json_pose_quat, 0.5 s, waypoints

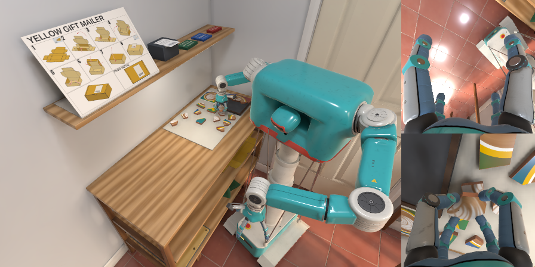R -51 -572 887, -10 -8 -99, 99 -15 -8, 39, tips 0 -26 123, 30 0 123, 0 26 122, -30 0 122. L 462 139 952, 0 0 -100, 0 -100 0, 126, tips 0 73 123, 73 0 123, 0 -73 123, -73 0 123. Base. Camera 851 364 1797, -45 -60 -66, -77 63 -5
{"right": {"position": [-0.051, -0.572, 0.887], "rotation": [0.000, 0.754, 0.653, -0.064], "gripper": 0.039, "thumb": [0.000, -0.026, 0.123], "index": [0.030, 0.000, 0.123], "middle": [0.000, 0.026, 0.122], "ring": [-0.030, 0.000, 0.122]}, "left": {"position": [0.462, 0.139, 0.952], "rotation": [0.000, -1.000, 0.000, 0.001], "gripper": 0.126, "thumb": [0.000, 0.073, 0.123], "index": [0.073, 0.000, 0.123], "middle": [0.000, -0.073, 0.123], "ring": [-0.073, 0.000, 0.123]}, "base": [0.000, 0.000, 0.000]}

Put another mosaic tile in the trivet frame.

{"right": {"position": [-0.187, -0.577, 0.880], "rotation": [-0.021, 0.572, 0.815, -0.087], "gripper": 0.024, "thumb": [0.000, -0.010, 0.116], "index": [0.008, 0.000, 0.114], "middle": [0.000, 0.005, 0.113], "ring": [-0.009, 0.000, 0.114]}, "base": [0.000, 0.000, 0.001]}
